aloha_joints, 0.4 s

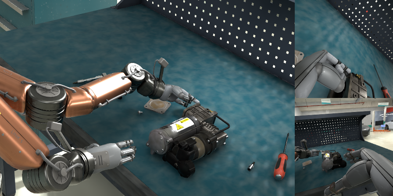R joints 2 27 -11 115 -89 -51 96, 503 -84 177, -4 86 -51, 97 15 18, 81, tips 13 -10 103, 18 89 104, 3 90 105, -11 90 102. L joints -26 105 -104 86 -24 -47 -145, 718 304 77, 91 -37 -18, -25 -85 46, 0, tips 18 -37 67, 14 -41 105, 5 -37 63, -9 -34 56. Torso joints 26. Camera 591 -946 874, -1 84 -54, 99 8 9
[-0.452, 1.841, -1.807, 1.508, -0.421, -0.812, -2.531, 0.00, 0.018, -0.037, 0.067, 0.014, -0.041, 0.105, 0.005, -0.037, 0.063, -0.009, -0.034, 0.056, 0.040, 0.472, -0.199, 2.009, -1.551, -0.891, 1.677, 1.00, 0.013, -0.010, 0.103, 0.018, 0.089, 0.104, 0.003, 0.090, 0.105, -0.011, 0.090, 0.102, 0.026]

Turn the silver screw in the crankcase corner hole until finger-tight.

[-0.480, 1.841, -1.808, 1.575, -0.422, -0.853, -2.542, 0.00, 0.018, -0.038, 0.067, 0.014, -0.039, 0.104, 0.005, -0.037, 0.063, -0.009, -0.034, 0.056, 0.040, 0.472, -0.199, 2.009, -1.551, -0.891, 1.677, 1.00, 0.013, -0.010, 0.103, 0.018, 0.089, 0.104, 0.003, 0.090, 0.105, -0.011, 0.090, 0.102, 0.026]
